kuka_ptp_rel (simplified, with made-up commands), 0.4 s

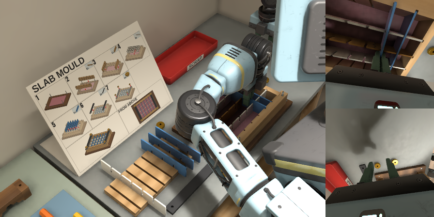R joints 135 46 -89 81 98 -101 -63, 587 -320 98, -1 1 -100, -99 -14 0, 36. L joints 133 -4 -88 80 -80 93 -87, 464 -101 61, 0 0 -100, 14 -99 0, 3. Torso joints 317. Base. Camera -92 717 971, 55 -46 -70, -66 -75 -2

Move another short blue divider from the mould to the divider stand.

L: PTP_REL {A1 4.02, A2 -0.71, A3 3.51, A4 -3.14, A5 3.13, A6 4.30, A7 -1.34}
L: GRIP(0.3)
